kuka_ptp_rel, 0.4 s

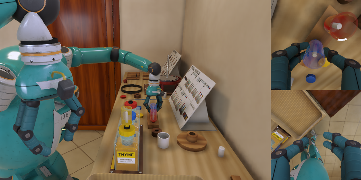R joints 73 121 -38 116 122 -100 155, 303 -430 337, 0 -1 -100, -64 -77 0, 32, tips 0 -25 145, 12 24 146, -12 24 146. L joints 84 63 -73 89 -91 81 -104, 528 263 74, 0 -1 -100, -84 -54 1, 28, tips 0 22 144, 12 -23 146, -12 -23 146. Torso joints 460. Base. Camera 461 -728 544, -3 94 -34, 100 3 0

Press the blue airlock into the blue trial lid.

R: PTP_REL {A1 -0.15, A2 -0.18, A3 -0.12, A4 -0.03, A5 -0.14, A6 0.07, A7 0.01}
R: GRIP(31.8)
L: PTP_REL {A1 6.55, A2 2.11, A3 1.68, A4 2.61, A5 4.79, A6 6.55, A7 2.17}
L: GRIP(13.2)
